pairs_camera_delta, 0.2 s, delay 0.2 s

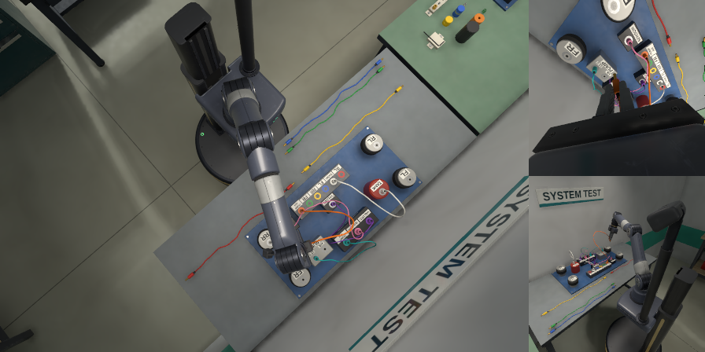R 123 228 1085, 25 5 97, -35 -93 13, 12. Base. Camera 1370, 0 -14 -99

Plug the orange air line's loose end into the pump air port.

position x=+89 y=+34 z=+42 rotation rx=+5.8 ry=+15.1 rz=-3.0 grip=-12 | base forward=+0 left=+0 turn_left=+0.0
